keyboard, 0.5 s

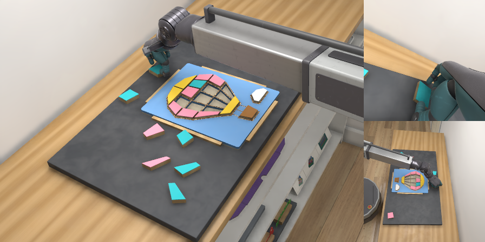R -138 792 1090, 0 100 0, -55 0 84, 22, tips 16 20 106, 17 77 105, 6 36 86, -9 31 78, -18 32 70. Base. Camera 830, -6 68 73, 100 8 0

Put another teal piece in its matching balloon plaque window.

> f6 x3 thumb 1 3 -1 index 0 -3 0
